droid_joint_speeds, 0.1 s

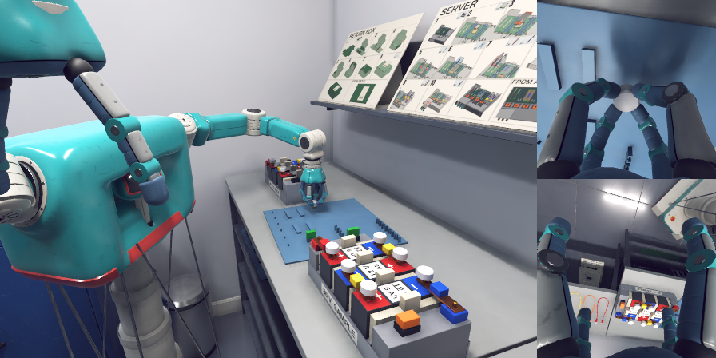R joints 122 88 -86 88 -61 115 121, 388 -419 1275, -1 0 -100, 0 100 0, 126, tips 0 -73 123, 72 0 123, 0 72 123, -72 0 123. L joints 57 76 -61 100 -94 81 115, 452 403 911, 0 0 -100, 20 98 0, 20, tips 0 17 122, 17 0 122, 0 -16 123, -16 0 123. Torso joints 457. Base. Camera 587 -578 1341, -27 91 -32, 96 26 -7

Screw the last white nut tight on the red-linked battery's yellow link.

[-0.01, 0.00, 0.00, -0.01, 0.00, 0.00, -0.01, 0.00, 0.000, 0.000, 0.000, 0.000, 0.000, 0.000, 0.000, 0.000, 0.000, 0.000, 0.000, 0.000, 0.00, 0.48, 0.17, 0.05, 0.32, 0.12, -0.36, 0.96, 0.000, 0.000, 0.000, 0.000, 0.000, 0.000, 0.000, 0.000, 0.000, 0.000, 0.000, 0.000, 0.000, 0.000, 0.000, 0.00]
